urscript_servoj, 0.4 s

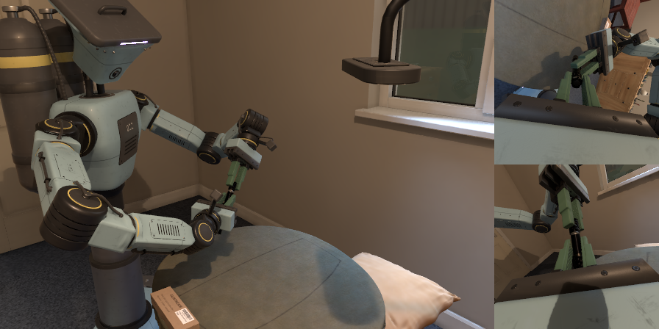R joints 71 58 -106 107 -149 -37 40, 416 -97 156, 22 97 7, 97 -21 -13, 17. L joints 56 9 -43 89 -96 93 26, 428 -62 186, -23 -66 -72, -53 -53 66, 20. Torso joints 179. Camera 609 -1131 610, -12 94 -32, 99 12 -3
servoj([1.2385, 1.0196, -1.8504, 1.8733, -2.5987, -0.6500, 0.7067]) # right
rq_move(215) # right
servoj([0.9766, 0.1593, -0.7569, 1.5454, -1.6742, 1.6270, 0.4484]) # left
rq_move(208) # left
set_torso([0.179])

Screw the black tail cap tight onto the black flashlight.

servoj([1.2339, 1.0200, -1.8475, 1.8726, -2.5947, -0.6520, 0.7028]) # right
rq_move(254) # right
servoj([0.9880, 0.1755, -0.7813, 1.5468, -1.6512, 1.6007, -0.5213]) # left
rq_move(217) # left
